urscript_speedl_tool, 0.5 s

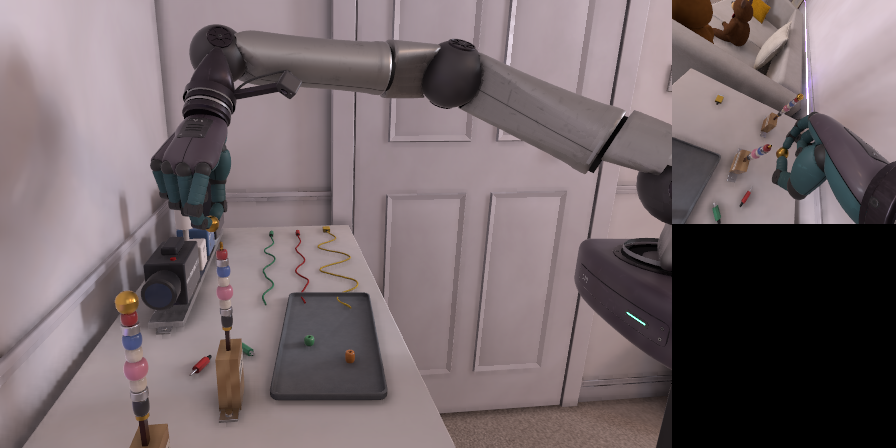R -155 163 538, 0 100 0, -12 0 -99, 6, tips 18 32 107, 18 60 108, 6 45 62, -10 43 56, -22 41 51. Base. Camera 401, 0 28 96, 100 0 0

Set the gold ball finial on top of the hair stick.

speedl(in_tool([-0.002, 0.011, 0.002, 0.00, 0.00, 0.00]), a=5)
rq_move(255)
set_thumb([0.000, 0.000, 0.000])
set_index([0.000, 0.000, 0.000])
set_middle([0.000, 0.000, 0.000])
set_ring([0.000, 0.000, 0.000])
set_little([0.000, 0.000, 0.000])
set_base([0.000, 0.000, 0.000])
